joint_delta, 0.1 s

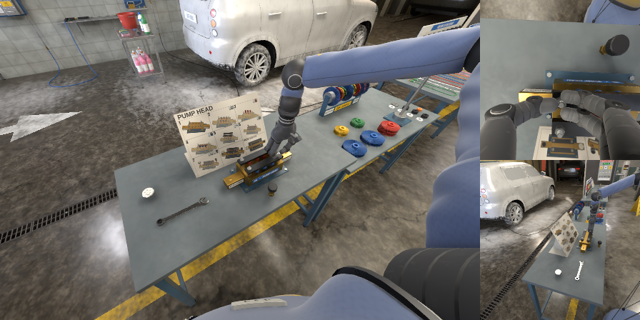R joints 109 54 -119 116 -73 4 44, 668 -354 101, 0 0 -100, -26 97 0, 3, tips 0 -15 158, 15 10 160, -15 12 160. Torso joints 720. Base. Head -15 46. Camera 134 -28 696, 67 -18 -72, -26 -97 0

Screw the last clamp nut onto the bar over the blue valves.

R492501512500493499751497t500505497i500496498m500495497 T499 B500500500
